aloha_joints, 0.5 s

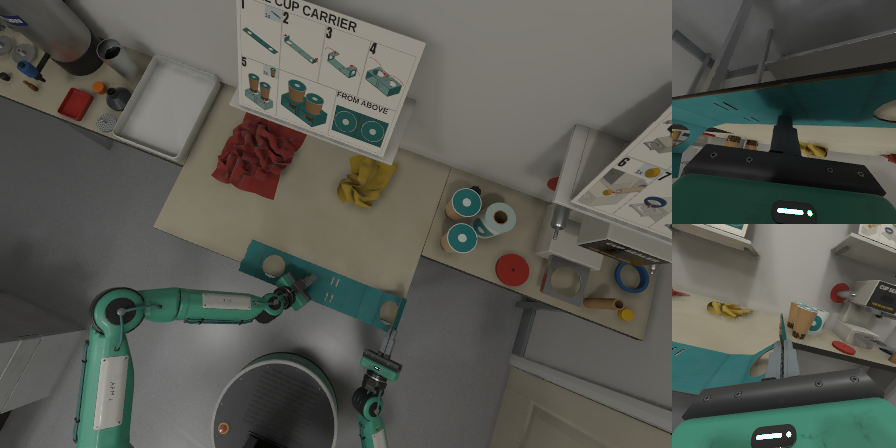R joints 1 26 -23 119 -40 -36 35, 610 -232 895, 100 0 0, 0 -90 44, 2. L joints 93 25 -129 99 23 -32 -86, 670 58 798, 61 -36 -71, 50 87 -1, 0. Torso joints 607. Base. Camera 662 -25 1973, 18 7 -98, 37 -93 0
[1.626, 0.441, -2.256, 1.721, 0.402, -0.567, -1.506, 0.00, 0.014, 0.455, -0.399, 2.072, -0.706, -0.635, 0.610, 0.02, 0.607, 0.000, 0.000, 0.000]

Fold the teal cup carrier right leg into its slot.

[1.625, 0.437, -2.260, 1.715, 0.409, -0.561, -1.509, 0.00, 0.168, 0.537, -0.649, 2.074, -0.785, -0.840, 0.125, 0.00, 0.607, 0.000, 0.000, 0.000]
